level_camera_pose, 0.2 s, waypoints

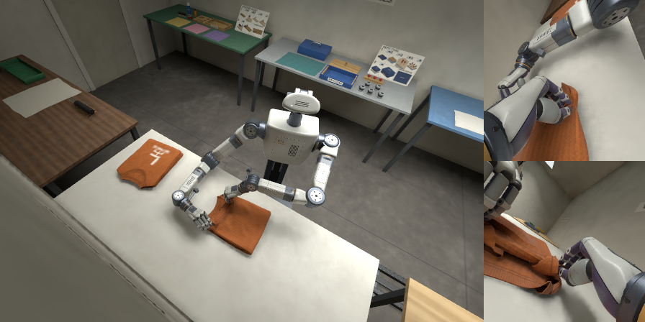R -102 1140 476, 59 65 -49, 50 -76 -41, 0, tips 15 40 123, 22 56 126, 3 54 125, -13 55 122, -29 57 110. L 13 1144 653, -3 100 0, 100 3 -5, 1, tips 17 -39 124, 22 -56 126, 4 -55 125, -13 -54 122, -28 -57 110. Base. Camera 1183, 5 77 63, 100 -7 0
R474785369559565451550424459000t500500500i500500500m500500500r500500500l500500500 L503786413497600500600503495001t500500500i500500500m500500500r500500500l500500500 B500500500

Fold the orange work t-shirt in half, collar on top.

R475785369559565451550424459028t500484502i499515499m501513500r500511500l501511499 L503786413497600500600503495029t498515501i499486499m500485500r500488500l500489500
